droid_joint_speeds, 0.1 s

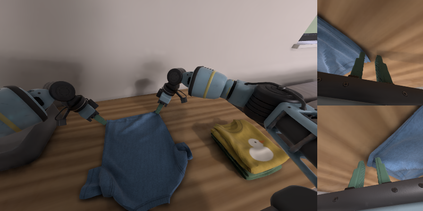R joints 124 31 -88 71 101 -71 160, 666 -142 790, 11 38 -92, -85 51 11, 24. L joints 125 31 -90 73 101 -70 161, 663 144 788, 11 -36 -92, 85 51 -10, 24. Torso joints 255. Base. Head -16 38. Camera 242 -23 1167, 76 -21 -62, -27 -96 0

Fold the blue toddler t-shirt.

[0.01, 0.00, 0.03, -0.15, 0.04, -0.06, -0.14, 0.74, -0.02, 0.00, 0.08, -0.18, 0.02, -0.10, -0.18, 0.75, -0.003, 0.000, 0.000, 0.00, 0.00, 0.00]
